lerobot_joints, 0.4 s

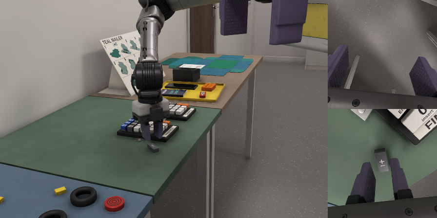R joints 79 60 -121 118 63 -59 -26, 373 -303 809, 0 0 -100, -100 -7 0, 26. L joints 102 51 -85 125 105 -97 76, 402 200 1155, 0 0 -100, 0 -100 0, 94. Torso joints 362. Camera 677 563 1207, -35 -88 -33, -92 38 -4
{"right_j1.pos": 78.9, "right_j2.pos": 59.6, "right_j3.pos": -120.7, "right_j4.pos": 118.3, "right_j5.pos": 62.7, "right_j6.pos": -58.6, "right_j7.pos": -26.0, "right_grip.pos": 28, "left_j1.pos": 102.3, "left_j2.pos": 50.7, "left_j3.pos": -84.8, "left_j4.pos": 125.4, "left_j5.pos": 104.9, "left_j6.pos": -97.4, "left_j7.pos": 76.0, "left_grip.pos": 100, "t1.pos": 362.2}

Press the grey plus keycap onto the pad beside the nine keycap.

{"right_j1.pos": 76.6, "right_j2.pos": 57.3, "right_j3.pos": -120.9, "right_j4.pos": 116.2, "right_j5.pos": 60.8, "right_j6.pos": -57.1, "right_j7.pos": -26.1, "right_grip.pos": 28, "left_j1.pos": 102.2, "left_j2.pos": 50.7, "left_j3.pos": -84.8, "left_j4.pos": 125.4, "left_j5.pos": 104.9, "left_j6.pos": -97.3, "left_j7.pos": 76.0, "left_grip.pos": 100, "t1.pos": 362.2}
